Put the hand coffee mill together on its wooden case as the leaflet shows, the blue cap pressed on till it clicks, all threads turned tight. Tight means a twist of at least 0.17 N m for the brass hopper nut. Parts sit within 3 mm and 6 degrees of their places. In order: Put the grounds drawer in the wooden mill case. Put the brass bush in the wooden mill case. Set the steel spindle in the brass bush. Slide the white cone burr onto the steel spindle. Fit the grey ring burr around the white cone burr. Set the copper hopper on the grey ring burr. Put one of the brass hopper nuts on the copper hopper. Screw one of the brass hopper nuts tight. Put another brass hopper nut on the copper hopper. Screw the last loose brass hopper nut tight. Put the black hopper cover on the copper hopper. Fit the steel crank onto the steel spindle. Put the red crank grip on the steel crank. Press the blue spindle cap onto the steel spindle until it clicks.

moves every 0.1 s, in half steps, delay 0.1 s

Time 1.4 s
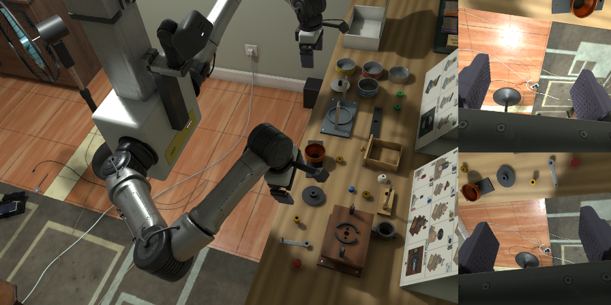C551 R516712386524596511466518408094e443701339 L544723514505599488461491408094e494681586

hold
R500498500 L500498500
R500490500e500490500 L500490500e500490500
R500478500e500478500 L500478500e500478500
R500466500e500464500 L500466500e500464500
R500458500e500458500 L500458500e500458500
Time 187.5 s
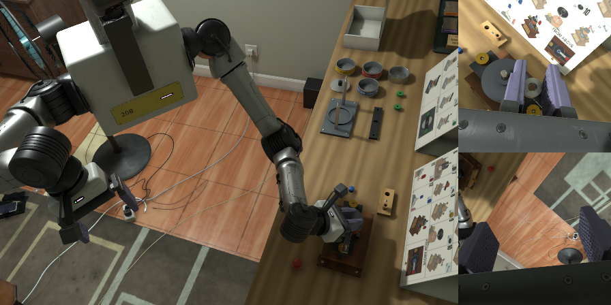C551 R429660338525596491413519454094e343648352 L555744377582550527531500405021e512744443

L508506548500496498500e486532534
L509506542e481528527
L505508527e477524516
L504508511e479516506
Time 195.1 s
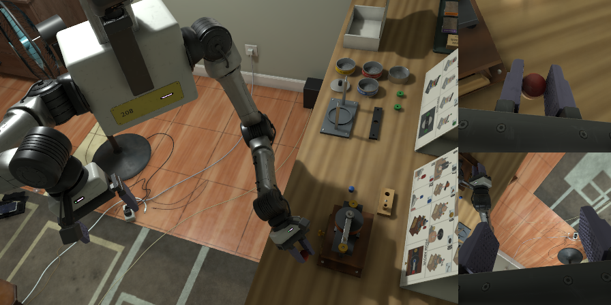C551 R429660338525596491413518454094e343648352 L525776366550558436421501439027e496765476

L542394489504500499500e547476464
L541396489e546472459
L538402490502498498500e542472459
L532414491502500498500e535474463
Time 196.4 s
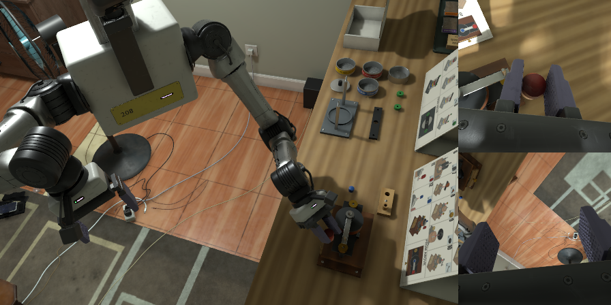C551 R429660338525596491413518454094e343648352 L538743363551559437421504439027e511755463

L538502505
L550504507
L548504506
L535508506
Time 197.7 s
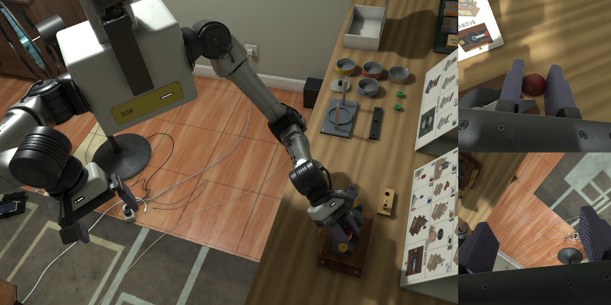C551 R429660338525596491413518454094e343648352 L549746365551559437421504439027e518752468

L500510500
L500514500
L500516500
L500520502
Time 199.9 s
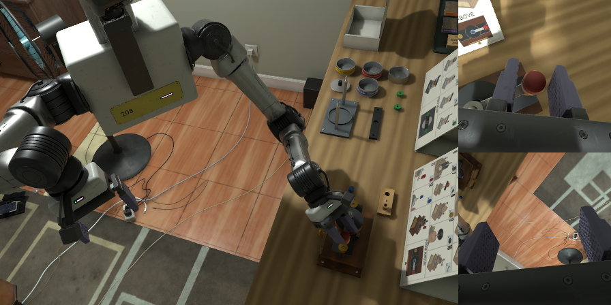C551 R429660338525596491413518454094e343648352 L548748368551560438421504439037e518752471

L487488565498492500500e492516547
L491520586498488500500e485524575
L495538599500484500500e480524590
L499542599500482500500e474522591
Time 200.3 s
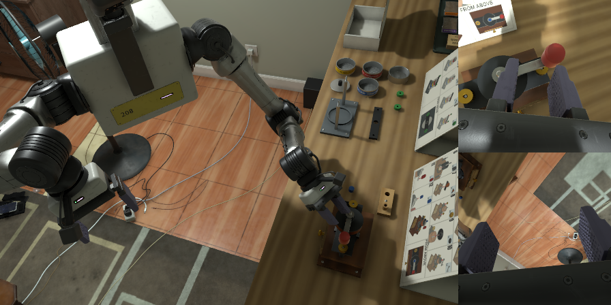C551 R429660338525596492413519454094e343648352 L546749384556559442426504433037e516757485

L504544596498480500500e470518592
L510550593498480502509e468512590
L521556591498478502500e467508586
L528562586498478500500e464506579
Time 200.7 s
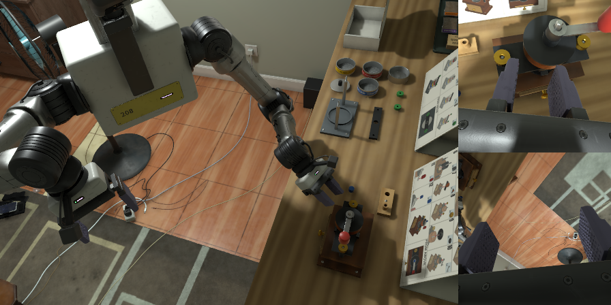C551 R429660338525596492413519454094e343648352 L548759403563559449436502423037e509759503

L533568579498478500500e464504569
L538570574500478500500e466502557
L545570569500478500500
L548572565498480500500
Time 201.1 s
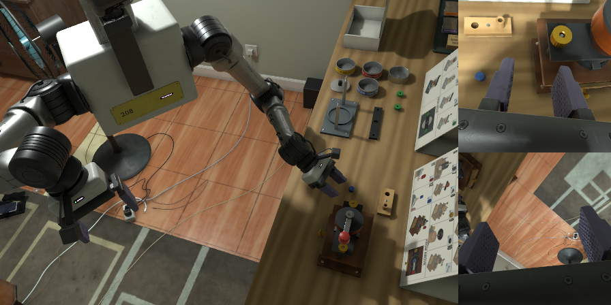C551 R429660338525596491413519454094e343648352 L555773419570558459449501414046e503760516

L546570561498482500500
L541566558498484500500
L534556549500486500500
L528546539500490500500e482502511
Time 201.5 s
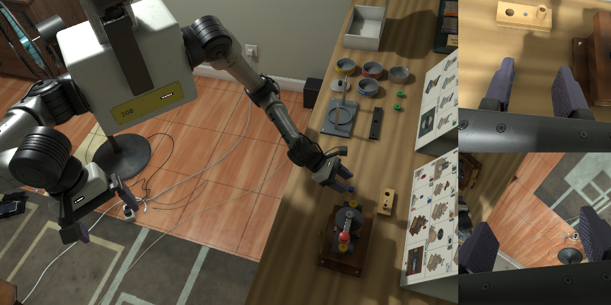C551 R429660338525596491413519454094e343648352 L564787431575558467460500409046e499759522

L520530526500494500500
L511518516
hold
hold
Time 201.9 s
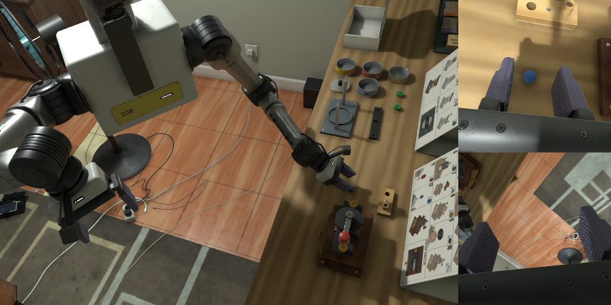C551 R429660338525596491413518454094e343648352 L567792435576558469462500407046e497759523

L500500498
hold
L502502500500500500494
L506510499
L511520496500500500486
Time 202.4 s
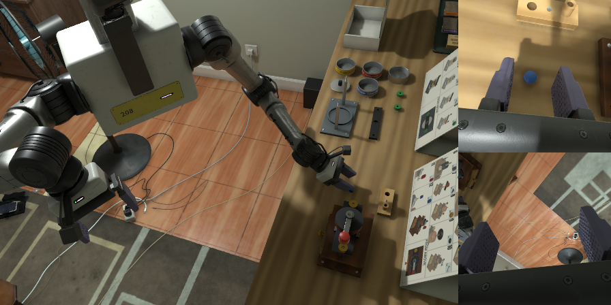C551 R429660338525596491413518454094e343648352 L567792435576558469462500407045e497759522

L516530493
L517532493
L513526496
L509518497
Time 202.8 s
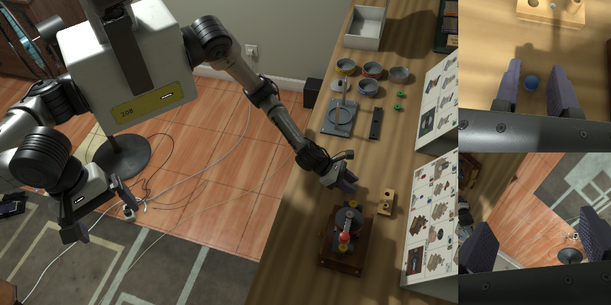C551 R429660338525596491413518454094e343648352 L571798433576558469462500407032e498760519

hold
hold
hold
L500500500500498500468
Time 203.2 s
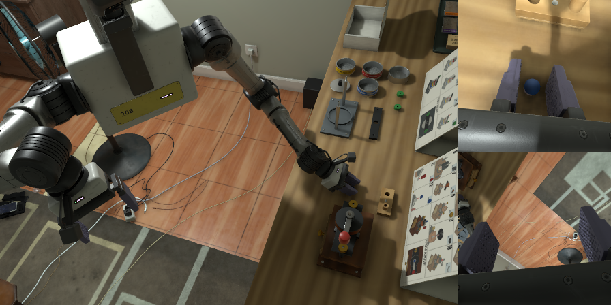C551 R429660338525596491413518454094e343648352 L571799433576558469462500408032e498760519

hold
L500500500
hold
hold
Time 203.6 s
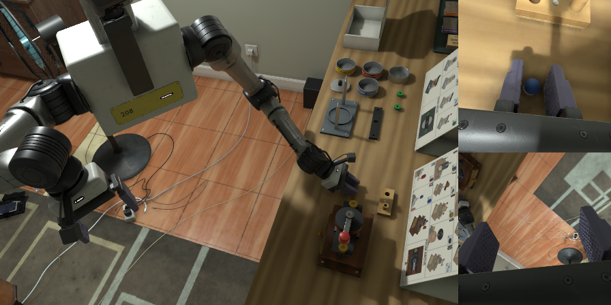C551 R429660338525596491413518454094e343648352 L571799433576558470463500407019e498761519

hold
hold
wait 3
L500486500
L499470496500502500500
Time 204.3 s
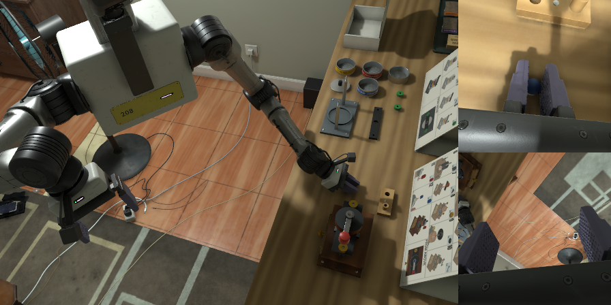C551 R429660338525596491413518454094e343648352 L571799433576558470463500407017e498760519

L496446479500508500500
L491430460500514500500e531488499
L488416443500520500500e542484493
L485414436500526500500e553480489
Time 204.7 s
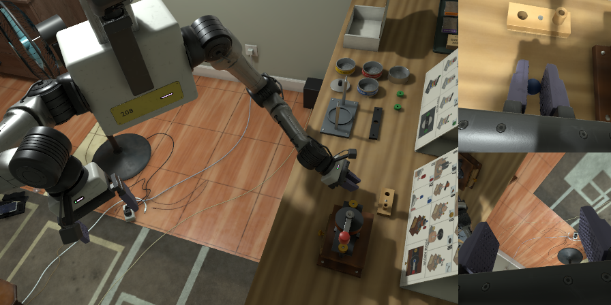C551 R429660338525596491413518454094e343648352 L570787428574558465457500410017e505758519

L483412434500530500500
L483412436498530500500
L483412436500530500500
L483412436500530500500e562466470
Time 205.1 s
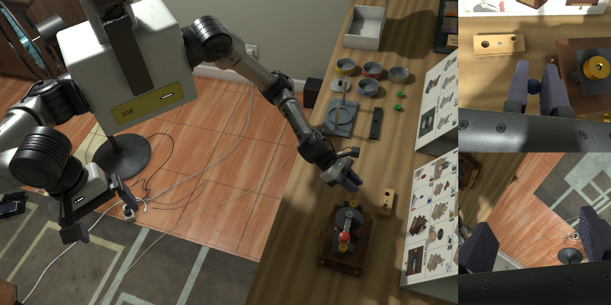C551 R429660338525596491413518454094e343648352 L566769415565557450439500421017e518752515

L485412436500528500500e557468465
L484418440500526500500e552470460
L487430449500520500500
L489446459500514500500
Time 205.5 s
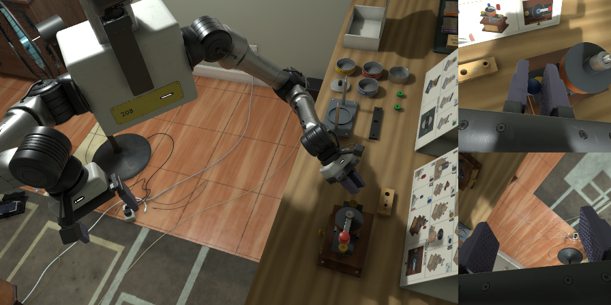C551 R429660338525596491413518454094e343648352 L563752402555557439425501434017e529745508

L492462474498510500500
L495478485
L497490493500502500500
hold
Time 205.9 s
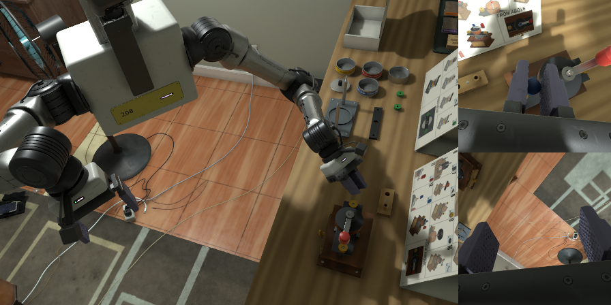C551 R429660338525596491413518454094e343648352 L562745397551557435421500438017e532743504

hold
hold
L496500489
L490500474
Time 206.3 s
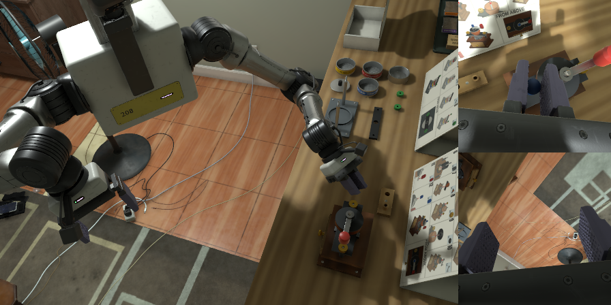C551 R429660338525596492413519454094e343648352 L561745396551557436421501438017e532743503

L483502456
L479504446
L479506446e482520442
L482506454
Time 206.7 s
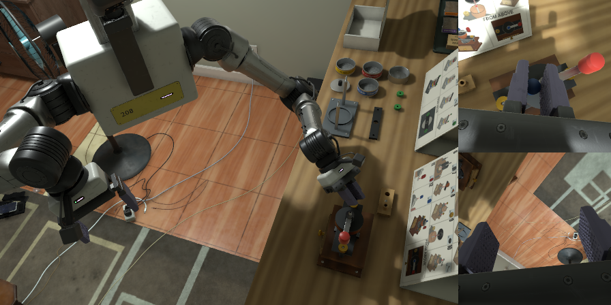C551 R429660338525596491413518454094e343648352 L558745386551557436421501438017e530747493

L488510476
L495512493
hold
hold
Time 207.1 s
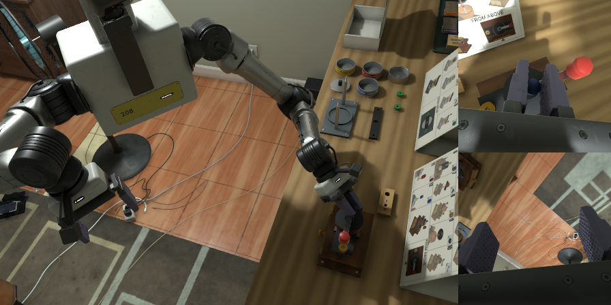C551 R429660338525596491413518454094e343648352 L556747383551557436421501438017e528748490

hold
L500502500
L500504500
L500508500
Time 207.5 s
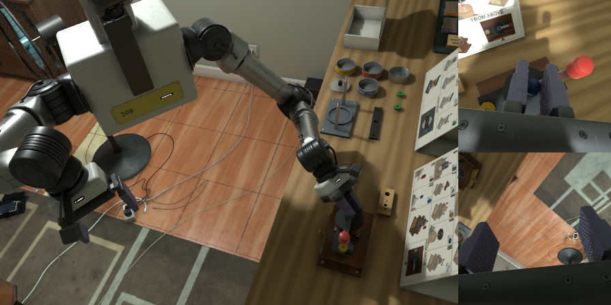C551 R429660338525596491413518454094e343648352 L556748383551557436421501438017e528748490

L500508498
L500510500
L500508500
L500508500
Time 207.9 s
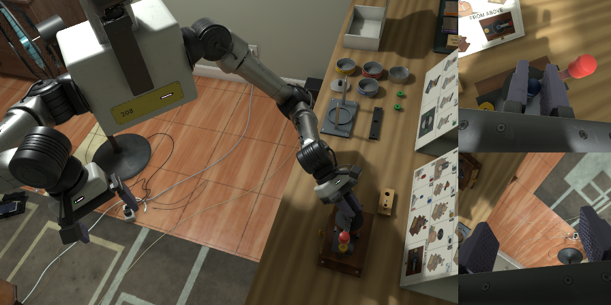C551 R429660338525596491413518454094e343648352 L556749383551557436421500438017e527748490

L500506500
L500504500
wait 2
L500506500
L500508500
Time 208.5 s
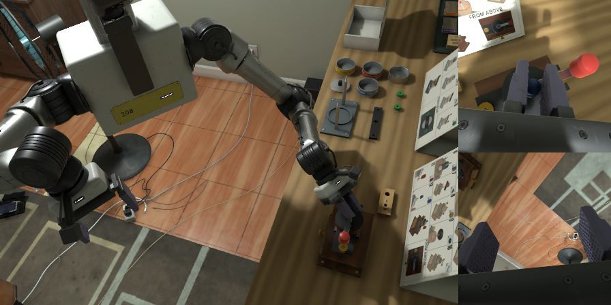C551 R429660338525596491413518454094e343648352 L556750383551557435421500438017e527749490

L498512500
L498514502
L498516502
L498516502502500502500
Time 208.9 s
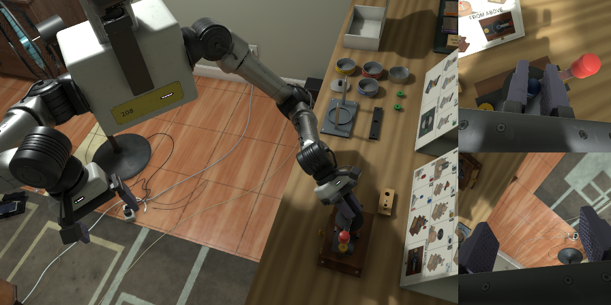C551 R429660338525596491413519454094e343648352 L556750383551556435421500438017e527749491

hold
hold
L498512500
L498508500
L498506502
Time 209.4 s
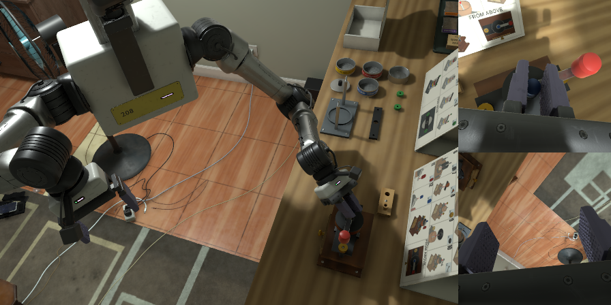C551 R429660338525596491413519454094e343648352 L556750383551557435421500438017e527749490

L498502502
hold
hold
hold
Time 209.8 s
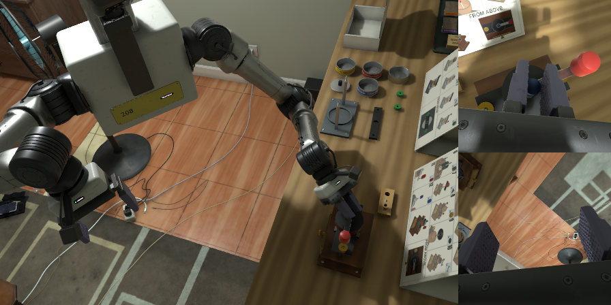C551 R429660338525596491413518454094e343648352 L556750383551557436421500438017e527749490

L500500500498500502500
L502500502493500503500
L503500505493500503500
L503500505493500503500
hold
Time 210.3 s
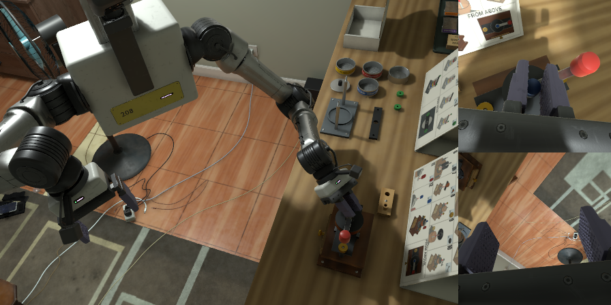C551 R429660338525596491413518454094e343648352 L556750383550556434421497438017e527749492

hold
hold
L500500500498500502510
hold
hold
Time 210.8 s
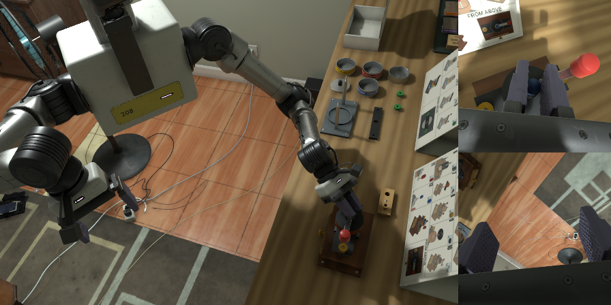C551 R429660338525596491413518454094e343648352 L556750384550555433421495438017e527749492

hold
hold
hold
hold
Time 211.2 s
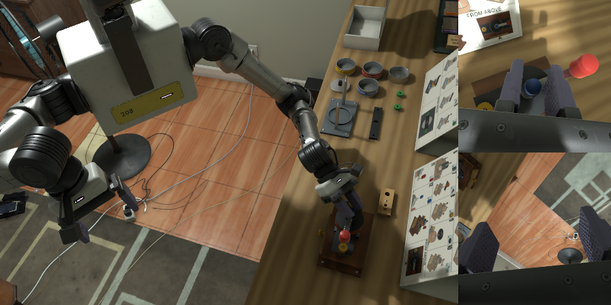C551 R429660338525596491413518454094e343648352 L556750384549555433421495438027e527749493

hold
L495488503
L490474510e502500500
L484454522500500498500e505496507
L476442534502500498500e512490514
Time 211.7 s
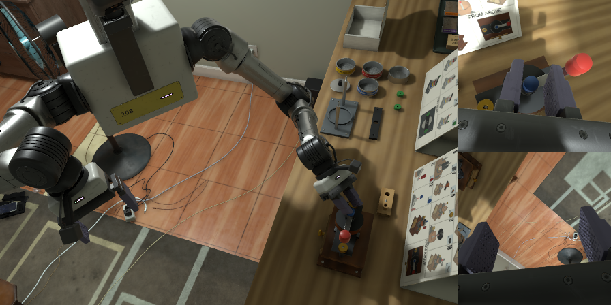C551 R429660338525596491413518454094e343648352 L554745386550555433421495438027e527749493

L468432543503500496500e517484517
L464432546503500496500e518484515
L466438543503500496500e516484511
L474452534503500496500e513486506
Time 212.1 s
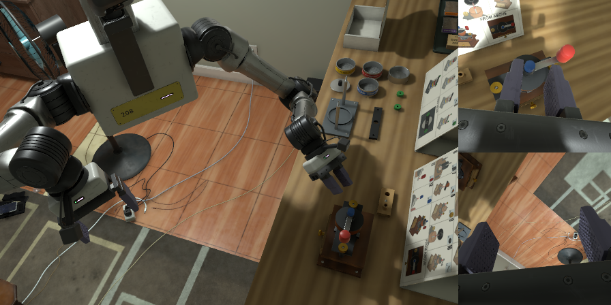C551 R429660338525596491413519454094e343648352 L548731395551555434421498438027e531745497

L484468524e508490503
L489480514
L495490505
hold
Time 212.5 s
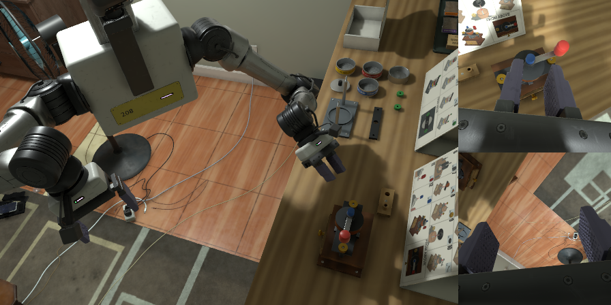C551 R429660338525596491413518454094e343648352 L545726398551555434421500438027e532744497

hold
hold
hold
hold
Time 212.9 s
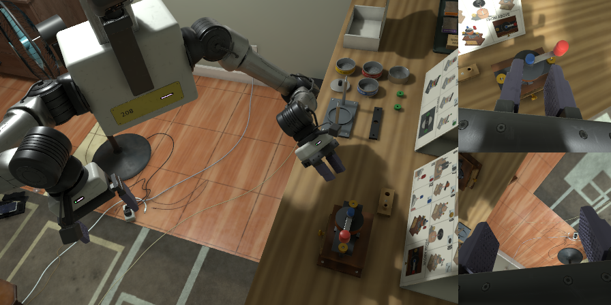C551 R429660338525596491413518454094e343648352 L545726398552555434421500438027e532744497

hold
hold
hold
hold
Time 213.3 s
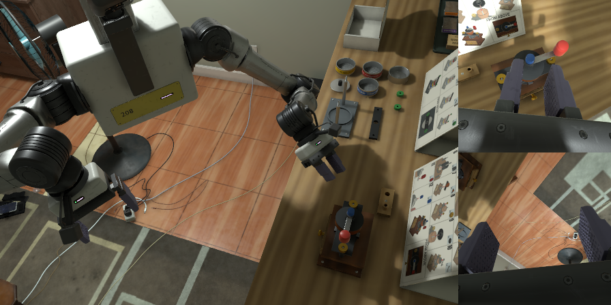C551 R429660338525596491413518454094e343648352 L545726398552555434421500438027e532744497

done
